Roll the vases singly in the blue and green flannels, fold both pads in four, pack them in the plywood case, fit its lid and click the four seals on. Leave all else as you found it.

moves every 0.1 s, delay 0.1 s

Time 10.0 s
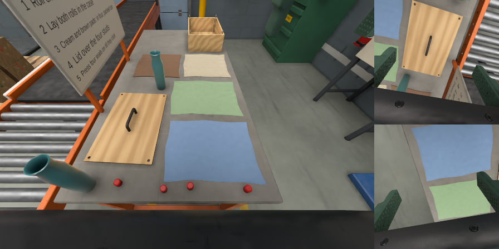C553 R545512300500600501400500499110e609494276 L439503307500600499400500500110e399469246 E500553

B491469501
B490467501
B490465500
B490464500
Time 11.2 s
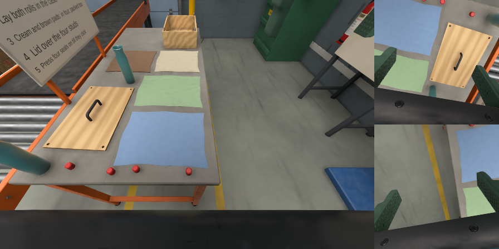C553 R544512300500600501400500499110e607494277 L439503307500600499400500500110e396469246 E500553

B491468500
B492470500
B492473500
B492476500
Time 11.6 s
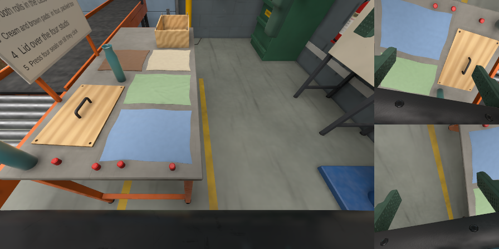C553 R544512300500600501400500499110e607494277 L439503307500600499400500500110e397469246 E500553

B494479500
B495481500
B496484500
B496488500
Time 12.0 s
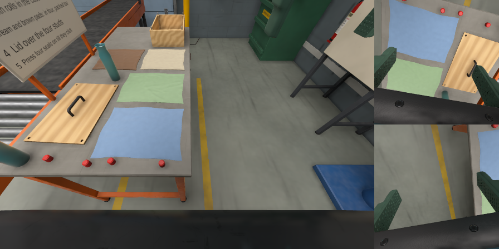C553 R545512300500600501400500499110e608494276 L439503307500600499400500500110e398469246 E500553

B497492500
B499496500
B500499501
B500498504
